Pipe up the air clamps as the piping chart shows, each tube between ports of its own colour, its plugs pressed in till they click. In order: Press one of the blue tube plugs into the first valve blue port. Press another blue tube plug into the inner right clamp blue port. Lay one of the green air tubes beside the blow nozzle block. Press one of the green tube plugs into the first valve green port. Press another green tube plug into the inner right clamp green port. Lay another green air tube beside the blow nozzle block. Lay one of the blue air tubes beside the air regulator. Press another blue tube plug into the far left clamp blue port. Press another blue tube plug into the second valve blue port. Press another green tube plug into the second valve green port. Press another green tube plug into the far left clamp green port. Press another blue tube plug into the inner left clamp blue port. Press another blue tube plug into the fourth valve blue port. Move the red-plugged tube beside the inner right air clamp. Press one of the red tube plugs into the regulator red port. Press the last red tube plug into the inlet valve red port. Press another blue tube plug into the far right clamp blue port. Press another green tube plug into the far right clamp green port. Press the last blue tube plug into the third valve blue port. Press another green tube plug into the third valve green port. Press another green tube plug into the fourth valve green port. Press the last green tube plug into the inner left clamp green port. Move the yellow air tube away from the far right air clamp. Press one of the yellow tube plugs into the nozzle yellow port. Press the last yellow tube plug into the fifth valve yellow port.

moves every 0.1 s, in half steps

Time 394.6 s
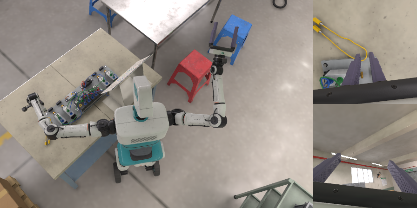C564 R629782518510438578597524506128e626850394 L331978442495600493421500561022e378903385

L500522502
L500548502500498500500
L500558504
L500556504
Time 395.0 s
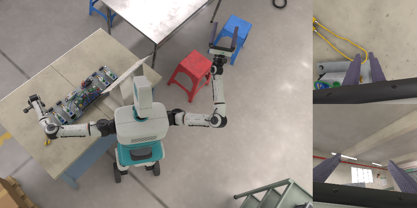C564 R629782518510438578597523506128e626850394 L331987442495600493420500560022e378904387

L500550504
L500544502
L498534500
L500524500500498500500
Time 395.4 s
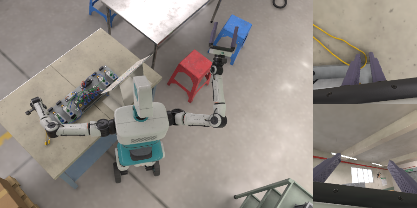C564 R629782518510438578597523506128e626850394 L331996443495600493420500560022e378906390

L500516500
L500510500
hold
hold
